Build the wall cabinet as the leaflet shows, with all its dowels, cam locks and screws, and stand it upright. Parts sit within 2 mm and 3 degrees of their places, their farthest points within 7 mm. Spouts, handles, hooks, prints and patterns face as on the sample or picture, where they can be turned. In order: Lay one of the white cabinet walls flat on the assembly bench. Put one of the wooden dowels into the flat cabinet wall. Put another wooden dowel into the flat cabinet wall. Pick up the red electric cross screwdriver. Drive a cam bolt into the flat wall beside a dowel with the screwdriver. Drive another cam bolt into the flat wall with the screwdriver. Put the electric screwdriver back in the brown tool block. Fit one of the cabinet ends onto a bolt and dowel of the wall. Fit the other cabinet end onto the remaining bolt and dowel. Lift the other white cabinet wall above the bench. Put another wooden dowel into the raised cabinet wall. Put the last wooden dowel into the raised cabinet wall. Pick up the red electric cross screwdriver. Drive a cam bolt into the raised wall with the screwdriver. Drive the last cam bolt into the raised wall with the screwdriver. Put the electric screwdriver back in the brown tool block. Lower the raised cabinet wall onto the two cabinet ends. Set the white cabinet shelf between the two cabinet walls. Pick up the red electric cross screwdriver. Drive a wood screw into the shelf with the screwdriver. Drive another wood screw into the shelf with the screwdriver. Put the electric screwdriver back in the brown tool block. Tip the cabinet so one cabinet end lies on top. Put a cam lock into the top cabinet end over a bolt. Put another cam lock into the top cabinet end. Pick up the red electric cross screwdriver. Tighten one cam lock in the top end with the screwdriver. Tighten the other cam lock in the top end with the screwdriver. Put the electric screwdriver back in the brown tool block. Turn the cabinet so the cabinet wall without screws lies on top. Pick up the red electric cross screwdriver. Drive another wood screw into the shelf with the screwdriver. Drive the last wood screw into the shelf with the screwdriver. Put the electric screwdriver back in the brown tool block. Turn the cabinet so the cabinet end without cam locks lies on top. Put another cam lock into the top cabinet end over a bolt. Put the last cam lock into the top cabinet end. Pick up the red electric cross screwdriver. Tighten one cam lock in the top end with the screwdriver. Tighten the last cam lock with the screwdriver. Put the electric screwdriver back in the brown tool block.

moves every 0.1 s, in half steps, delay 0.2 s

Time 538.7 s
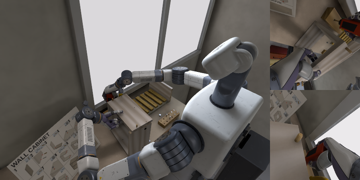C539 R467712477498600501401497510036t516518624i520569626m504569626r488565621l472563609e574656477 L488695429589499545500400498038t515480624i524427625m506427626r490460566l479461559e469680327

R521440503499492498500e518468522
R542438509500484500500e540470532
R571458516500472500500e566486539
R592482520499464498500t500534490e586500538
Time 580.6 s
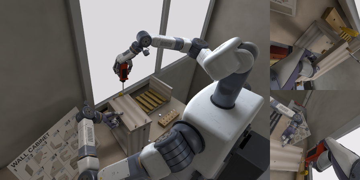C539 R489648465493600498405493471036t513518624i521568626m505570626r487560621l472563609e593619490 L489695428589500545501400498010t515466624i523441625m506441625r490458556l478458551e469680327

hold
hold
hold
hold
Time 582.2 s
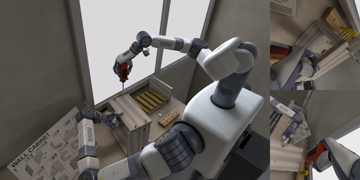C539 R489649465493600498405493471036t513518624i521568626m505570626r487560621l472563609e593619490 L489695428589500545500400498010t515466624i523441625m507441625r490457556l478458551e469680327

hold
hold
hold
hold
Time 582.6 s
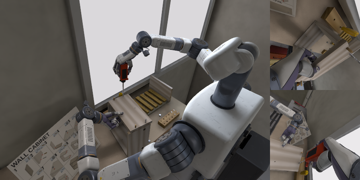C539 R489649465493600498405493471036t513518624i521568626m505570626r487560621l472563609e593619490 L489695428589500545500400498010t515466624i523441625m507441625r490457556l478458551e469680327

hold
hold
R498520504
hold
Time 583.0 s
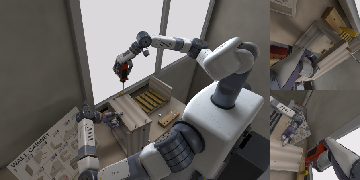C539 R489649465493600498405493471036t513518624i521568626m505570626r487560621l472563609e593619490 L489695428589500545500400498010t515466624i523441625m507441625r490457556l478458551e469680327

R500522503
Rt508535489
R500524503
hold
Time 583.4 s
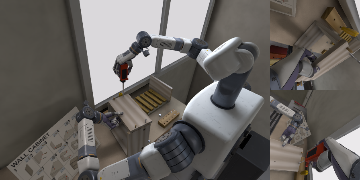C539 R489649465493600498405493471036t513518624i521568626m505570626r487560621l472563609e593619490 L489695428589500545500400498010t515466624i523441625m507441625r490457556l478458551e469680327

hold
hold
hold
hold
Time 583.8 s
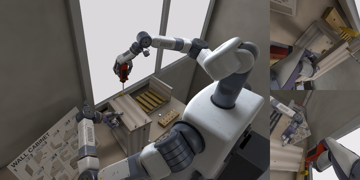C539 R489649464493600498405493471036t513518624i521568626m505570626r487560621l472563609e593619490 L489695428589500545500400498010t515466624i523441625m507441625r490457556l478458551e469680327

R498524504
hold
hold
hold
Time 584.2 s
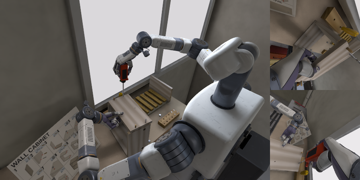C539 R489649464493600498405493471036t513518624i521568626m505570626r487560621l472563609e593620490 L489695428589500545500400498010t515466624i523441625m507441625r490457556l478458551e469680327

hold
hold
hold
hold
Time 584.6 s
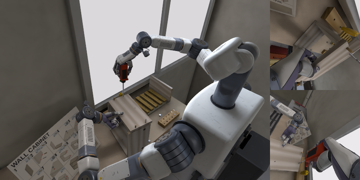C539 R489649465493600498405493471036t513518624i521568626m505570626r487560621l472563609e593620490 L489695428589500545500400498010t515466624i523441625m507441625r490457556l478458551e469680327

hold
hold
R499524506
hold
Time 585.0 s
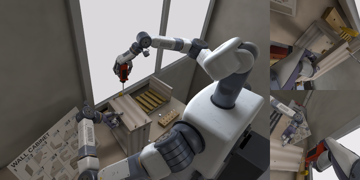C539 R489649465493600498405493470036t513518624i521568626m505570626r487560621l472563609e593620490 L489695428589500545500400498010t515466624i523441625m507441625r490457556l478458551e469680327

Rt509535489r501498500
R500524503
hold
Rr500501500
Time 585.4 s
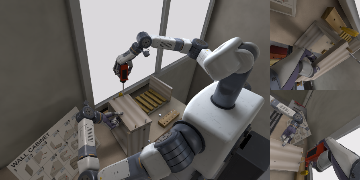C539 R489649465493600498405493470036t514518624i521568626m505570626r487560621l472563609e593620490 L489695428589500545501400498010t515466624i523441625m507441625r490457556l478458551e469680327

hold
hold
Rr500497499
hold
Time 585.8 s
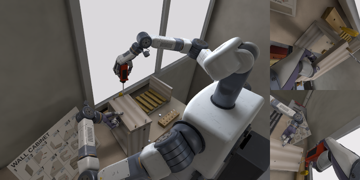C539 R489649464493600499405493470036t514518624i521568626m505570626r488561621l472563609e594620490 L489695428589500545500400498010t515466624i523441625m507441625r490457556l478458551e469680327

hold
Rm499485494r501500500
R499524506
hold
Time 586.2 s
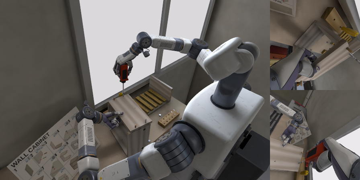C539 R489650464493600498405493470036t514518624i521568626m505570626r487560621l472563609e594620490 L489695428589500545500400498010t515466624i523441625m507441625r490457556l478458551e469680327

Rt510535489r500498500
hold
hold
Rr500502500
hold
hold
Rr500497499
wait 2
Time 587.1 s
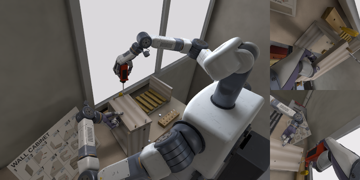C539 R490650465493600498405493470036t514518624i521568626m504570625r487560621l472563609e594620490 L489695428589500545500400498010t515466624i523441625m507441625r490457556l478458551e469680327

Rr501500500
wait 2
R498516501 Lt501486496i499506498m499506498
R500508500500500500500 Lt500499500i500501500m500501500
R500500500 Lt500502500i500498500m500498500
R500496500 Lt500504500i500496500m500496500
R500494500 Lt500506500i500492500m500492500r500501502l500501501
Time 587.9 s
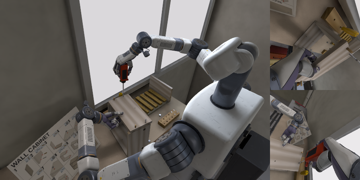C539 R489649465493600499405493470036t515518624i521569626m504570625r488560621l472563609e594620490 L489695428590499545500400498013t515468625i523440625m506440626r490457556l478458551e469680327

R500490497t506535490 Lt500506500i500494500m500493500r500502504l501503503
R500482497t504535489m501486495r500502501 Lt500503500r500501503l500502505
R500474497 Lm500499500r500501506
R499468498t501534489r499504501e500482497 Ll500500502
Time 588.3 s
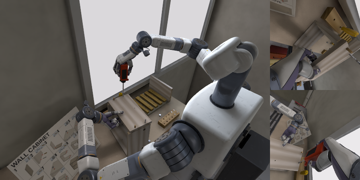C539 R490648465493600499405493470036t519518624i521569626m504569625r488558621l472563609e594620490 L489695429589499545500400498026t515474625i523433625m507433626r490459559l479461553e469680327

R500468500e500482497 Lr500501505l500499503
R500478500e497484497 Lr500500502
R502490499t501534490r501500500 Lr500500502l501500502
hold
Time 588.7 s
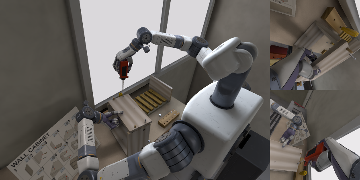C539 R489643464493600498405493470036t518518624i521569626m505569625r487560621l472563609e593617490 L489695429589499545500400498027t515474625i523433625m507432626r490460565l478460557e469680327

Ll501500501
Rt500534489m500487495r500499500 Ll500500501
R494514505500504500500
R483542511500512500500
R469574518499518498500t499534489r500501500
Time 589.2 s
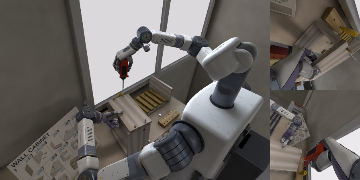C539 R489642464493600498405493470036t518518624i521569626m505569625r488560621l472563609e593616490 L489695429589499545500400498027t515474625i523433625m507432626r490460566l479460559e469680327

R460594523499524498500
R455604527499526498500e478536495
R455608527500528500500r501498499e470534492
R455608527500528500500e465538490
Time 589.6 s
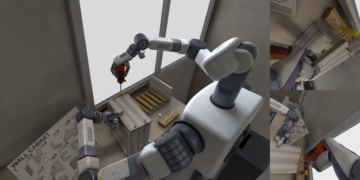C539 R484655468494600498402493481036t516518624i521569626m504569625r487560621l472563609e590621489 L489695429589499545500400498027t515474625i523433625m507432626r490460566l479461559e469680327

R455606524500528500500e464544485
R455604527500528500500e462544482
R455606527500528500500e455546477
R461592522500522500500e460542476
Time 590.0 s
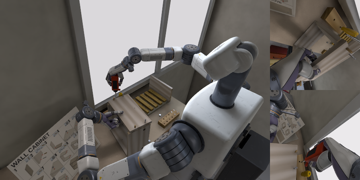C539 R475676473494600499400494499036t515518624i521569626m504569625r488560621l472563609e584628487 L489695429589499545500400498027t515474625i523433625m507432626r490460566l479461559e469680327

R475572513500516500500t499534490r500497499e472532482
R490546506
R497518503
hold
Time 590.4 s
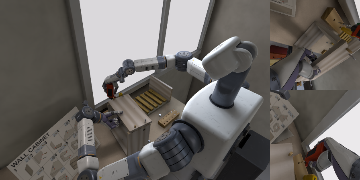C539 R468695477495600499401495515036t515518624i521569626m504569625r488560621l472563609e576637483 L488695429589499545500400498027t515474625i523433625m507432626r490460566l479461559e469680327

hold
hold
R501506494
R499514490
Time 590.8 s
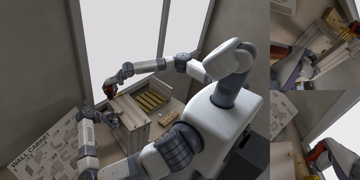C539 R467697478494600499401494516036t514518624i521569626m504569625r487560621l472563609e576638483 L489695429589499545500400498027t515474625i523433625m507432626r490460566l479461559e469680327

R499520490
R499518496
R500514500
R500510500
